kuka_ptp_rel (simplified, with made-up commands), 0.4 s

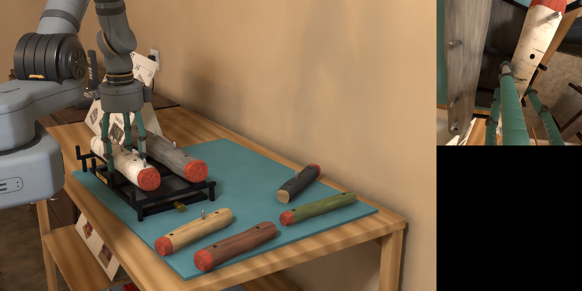R joints -35 -10 34 132 -4 15 69, 387 289 83, 1 0 -100, -46 -89 -1, 71. Torso joints 843. Base. Camera -38 -947 562, 46 83 -32, 87 -49 -2

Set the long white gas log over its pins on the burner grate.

PTP_REL {A1 0.12, A2 -0.11, A3 -0.03, A4 0.08, A5 0.39, A6 -0.09, A7 -0.46}
GRIP(95.1)
